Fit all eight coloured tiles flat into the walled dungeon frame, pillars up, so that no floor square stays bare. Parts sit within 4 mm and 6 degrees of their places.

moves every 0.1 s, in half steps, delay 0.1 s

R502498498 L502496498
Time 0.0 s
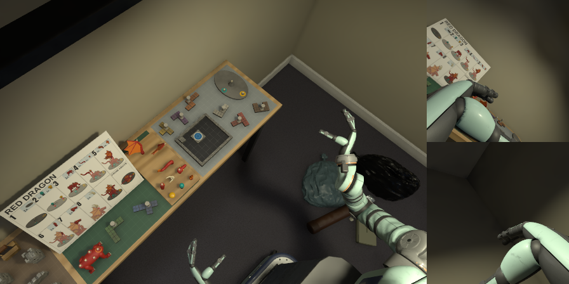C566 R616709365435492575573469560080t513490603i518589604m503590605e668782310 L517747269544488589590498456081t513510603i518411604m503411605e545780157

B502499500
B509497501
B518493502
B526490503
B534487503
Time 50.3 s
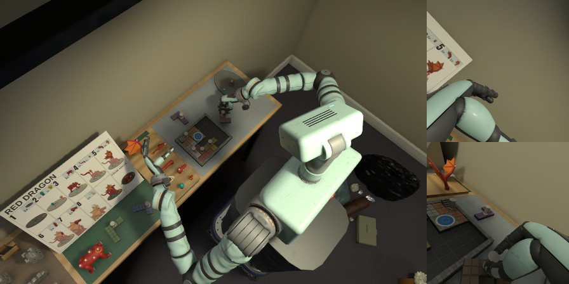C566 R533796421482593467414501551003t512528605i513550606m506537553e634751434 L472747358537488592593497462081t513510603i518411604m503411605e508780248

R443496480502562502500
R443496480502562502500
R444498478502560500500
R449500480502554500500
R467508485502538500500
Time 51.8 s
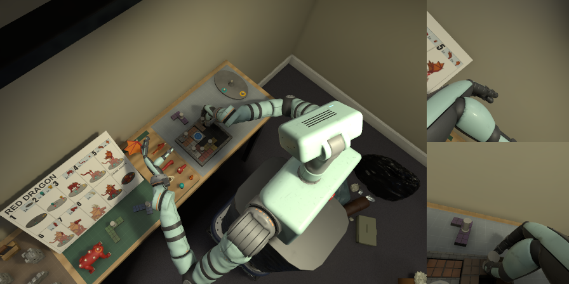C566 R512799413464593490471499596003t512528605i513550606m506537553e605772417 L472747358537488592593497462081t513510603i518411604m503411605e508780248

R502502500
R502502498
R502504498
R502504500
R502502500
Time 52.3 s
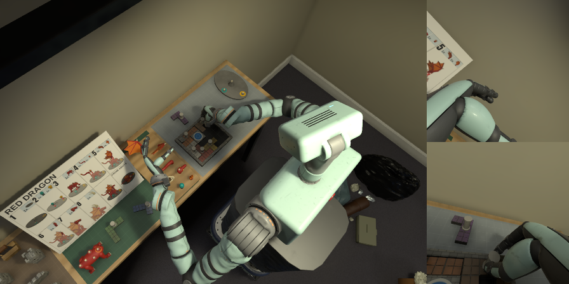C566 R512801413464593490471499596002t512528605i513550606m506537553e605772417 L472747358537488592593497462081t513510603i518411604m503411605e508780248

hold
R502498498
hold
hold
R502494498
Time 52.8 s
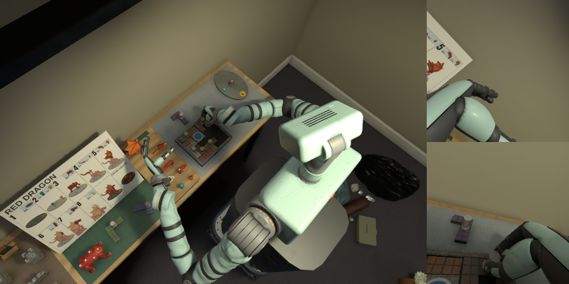C566 R512801413464593490471500596002t512529604i513550606m506537553e606772417 L472747358537488592592497462081t513510603i518411604m503411605e508780248

R500490498502500500500
R500486498504502496500
R500484498505504492500
hold
hold
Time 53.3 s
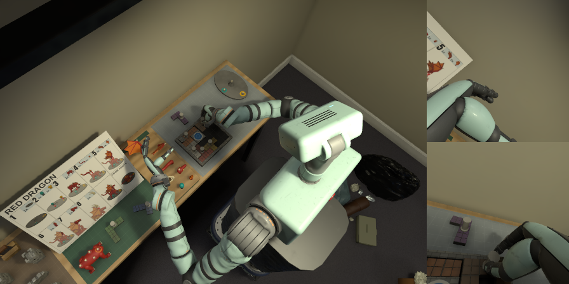C566 R511799413467594492472498596002t512528605i513550606m506537553e603773416 L472747358537488592593497462081t513510603i518411604m503411605e508780248

hold
Rt502507498m500500501
hold
hold
R504498500500498504500
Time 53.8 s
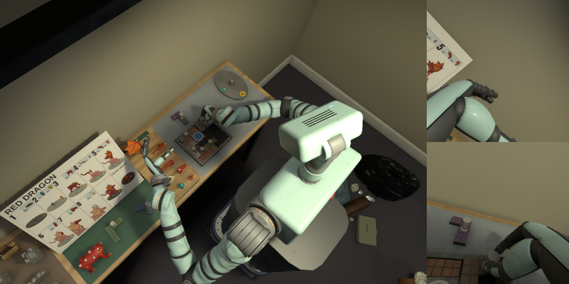C566 R511799413467594492472498596003t513528605i513550606m506537554e603773416 L472747358537488592593497462081t513510603i518411604m503411605e508780248

R504500502500496506500
R504502500
R504502500
R502502500
R502502500
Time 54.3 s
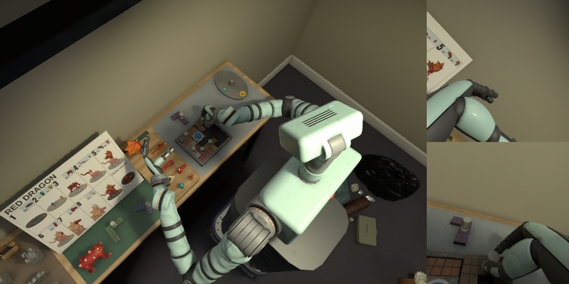C566 R512800414465593492471498596003t513528605i513550606m506537554e605772417 L472747358537488592593497462081t513510603i518411604m503411605e508780248

R502504498
R502504498
Re500494504
R502498500
hold
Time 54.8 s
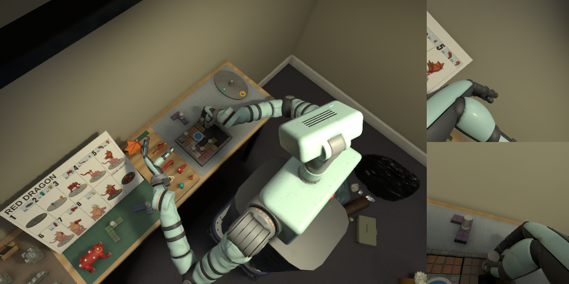C566 R512801413465593492471498596003t513528605i513550606m506537554e605772417 L472747358537488592593498462081t513510603i518411604m503411605e508780248

hold
R502500502500498502500
R500502504500496504500
R500502502
R502502500t500505498i501494498
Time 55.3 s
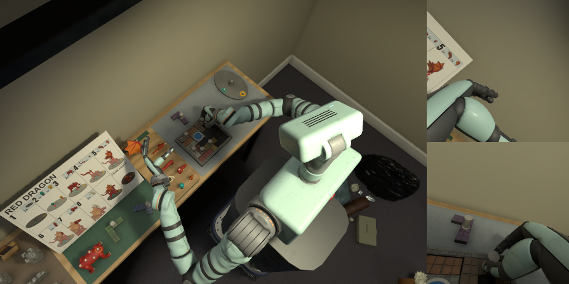C566 R511802414464593491469497595003t513528605i513550606m506537554e606772418 L472747358537488592593497462081t513510603i518411604m503411605e508780248

R502502500t500502500i500498500
R502500500t500499500i500501500
Rt500499500i500501500
Rt500498500i500502500
Rt500498500i499503500
Rt500495500i499506500m500500501
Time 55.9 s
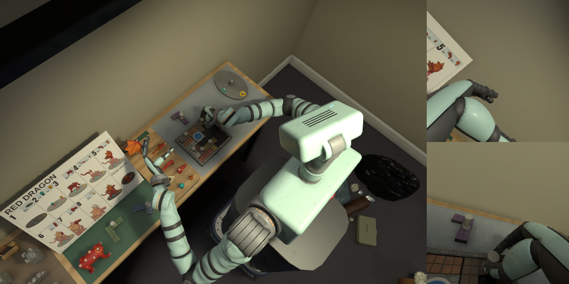C566 R511803414464593491469497595006t513526605i513552606m506537554e606772418 L472747358537488592593497462081t513510603i518411604m503411605e508780248

Rm500501503
Rm500500504
Ri501501500
Li499500500m500504500
Rm499500502 Li498500500m500524497
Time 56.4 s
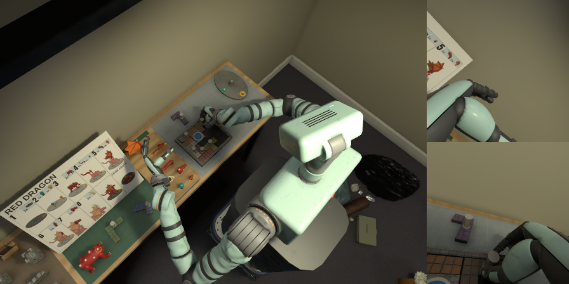C566 R511803414464593491469497595013t513521605i513558606m506537558e606772418 L472747358537488592593497462081t513510603i518411604m503411605e508780248

Li496500500m501545480
Rm500499503 Li496500500m501545466
Rm500499503 Lm501527462
Rm500500502 Lm501510476
hold
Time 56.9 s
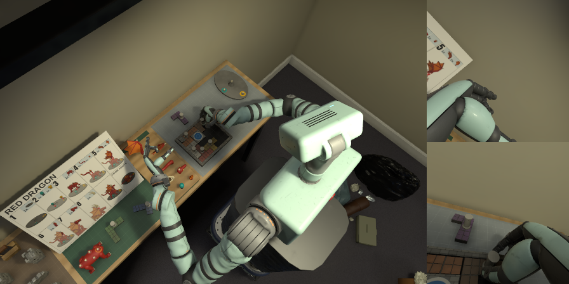C566 R511803414464593491469497595013t513521605i513558606m505536562e606772418 L472747358537488592593497462061t513510603i513412604m505462569e508780248

Lm500501497
L502498498t500498501i500502501
R506482500 L497504490496494502500t500493501i500508501m500500499
R508464503500498500500 L490512477490486503500t500488501i500512501
R511446517498490504500 L477524456481474507500t500488501i500512500
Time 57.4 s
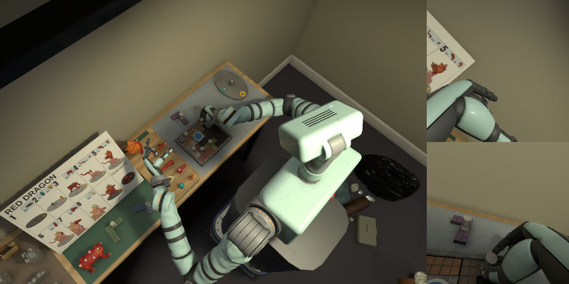C566 R512801414464593491469497595013t513521605i513558606m505537562e606772418 L471748357534491593594497465054t513507604i513418606m505464563e509780248

R513434535496480506500e529458546 L467536435475464508500i500511500
R522430558493466508500e555436564 L460546425469456508500t500494499i500511500
R534428575491452511500 L458550423465454505500t500497498i500512500
R563428567491450513500 L456550422464452501500t500493499i500511500
R591434547491454511500 L456550422464450497500t500490500i500505500
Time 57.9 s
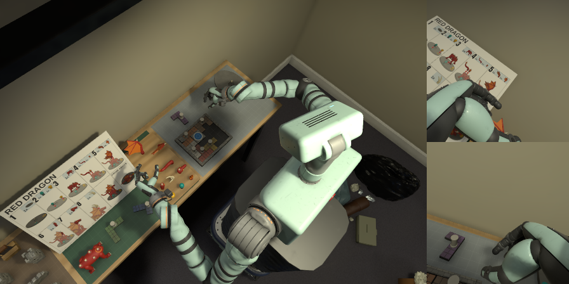C566 R518783427463589474442499582013t513521605i513558606m505537562e618759430 L459761338499518598600498502032t513494605i513437606m505464563e525787246

R606442530491460509500 L456550422466452495500t500489500i500505500
R611446518491462507500 L454550422467452491500t500489500
R612452505490464505500 L452550422467450487500t500499500i500506499
R613456493490468505500 L452552424467450485500t500490498i501513497m500500498
R614460483492472503500 L451552426469452484500t500497500i499500500m500499500e492514550
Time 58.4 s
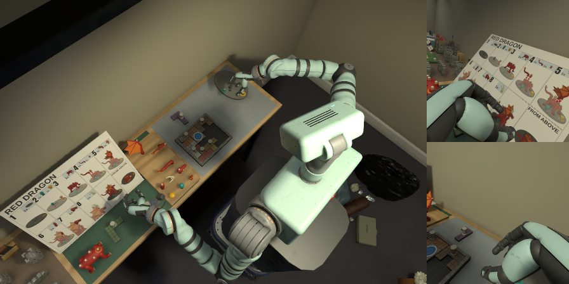C566 R547769432469584455417499556013t513521605i513558606m505537562e651737435 L445777316461549578589498546016t513482605i513445605m505464562e535792253

R612464472492474503500e592430455 L451550426469452480500t500494499i500502499e480510549
R609466466492474501500e582440448 L449550426472452478500t500501500i499493501m500500501e470506552
R603468464492476501500e572460445 L453546432476456478500e461500541
R579476470492480501500e554492454 L464536449483466483500e466498529
R554484480494486500500e534512469 L476522468489476487500e476498524
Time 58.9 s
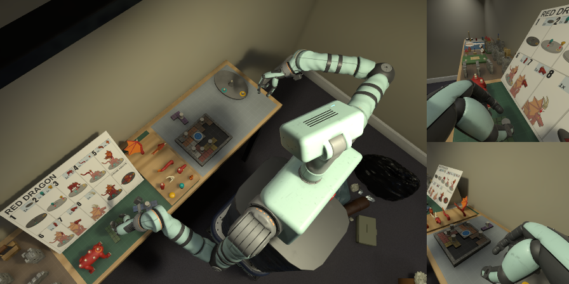C566 R574760426477580445407499538013t513521605i513558606m505537562e676719422 L433790298447572546565499576012t513478604i513445605m505463563e530794265

R529492490 L489510485e487500517
L496500496498496498500e495500508
R504498498
hold
hold
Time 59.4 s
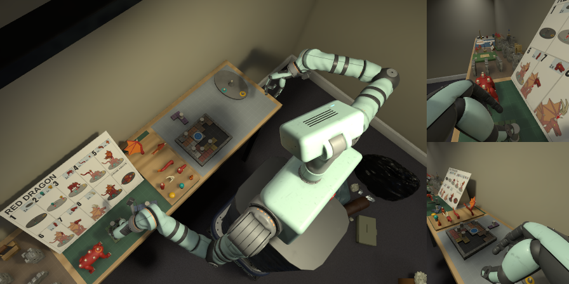C566 R581758423480579442405500532013t513521605i513558606m505537562e681721418 L429794293447577536556500583013t513479604i513443605m505463563e526794268

hold
hold
R500496496 L500496496
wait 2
R500498498
hold
L498506500
L494520504
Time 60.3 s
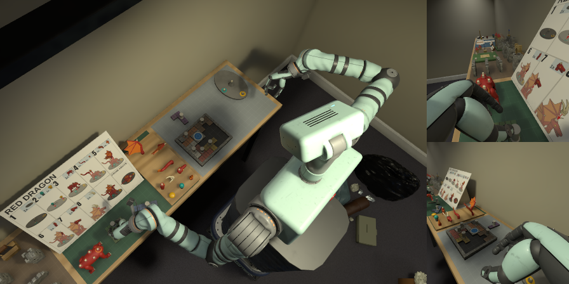C566 R581758423480579442405500532013t513521605i513558606m505537562e681721418 L429793293447577536556500583013t513479604i513443605m505463563e526794268

L491532507
L489540509
L489540507t500496500i500504500
L492532505
L494522504i500504500e496498494
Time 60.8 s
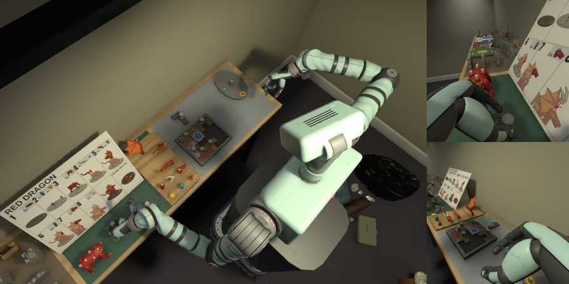C566 R581758423480579442405500532013t513521605i513558606m505537562e681721418 L427802295447577536556500583012t513478604i513444605m505463562e527794268

Lt500497500i501505500e496498494
hold
Lt500498501i501505500
Lt500497500i500502500
Lt500498499i500503499
